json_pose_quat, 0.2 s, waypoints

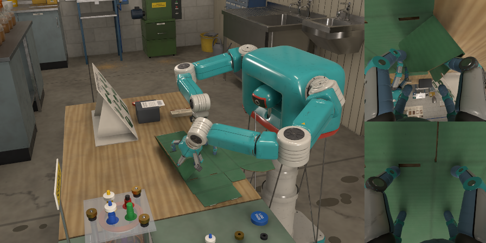R 402 -18 14, 0 0 -100, -72 70 0, 108, tips 0 -60 123, 61 0 123, 0 61 123, -62 0 123. L 520 114 85, 5 -64 -76, 74 54 -40, 72, tips 0 41 123, 49 0 123, 0 -44 123, -44 0 123. Base. Camera 898 1222 777, -29 -86 -43, -94 34 -3
{"right": {"position": [0.402, -0.018, 0.014], "rotation": [0.000, -0.389, 0.921, 0.000], "gripper": 0.108, "thumb": [0.000, -0.060, 0.123], "index": [0.061, 0.000, 0.123], "middle": [0.000, 0.061, 0.123], "ring": [-0.062, 0.000, 0.123]}, "left": {"position": [0.520, 0.114, 0.085], "rotation": [0.161, 0.372, 0.863, -0.302], "gripper": 0.072, "thumb": [0.000, 0.041, 0.123], "index": [0.049, 0.000, 0.123], "middle": [0.000, -0.044, 0.123], "ring": [-0.044, 0.000, 0.123]}, "base": [0.000, 0.000, 0.000]}

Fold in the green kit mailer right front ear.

{"right": {"position": [0.403, -0.019, 0.003], "rotation": [0.004, -0.385, 0.923, 0.006], "gripper": 0.106, "thumb": [0.000, -0.059, 0.123], "index": [0.048, 0.000, 0.125], "middle": [0.000, 0.060, 0.123], "ring": [-0.061, 0.000, 0.124]}, "left": {"position": [0.530, 0.135, 0.095], "rotation": [0.156, 0.363, 0.866, -0.306], "gripper": 0.089, "thumb": [0.000, 0.055, 0.123], "index": [0.050, 0.000, 0.123], "middle": [0.000, -0.049, 0.123], "ring": [-0.050, 0.000, 0.123]}}
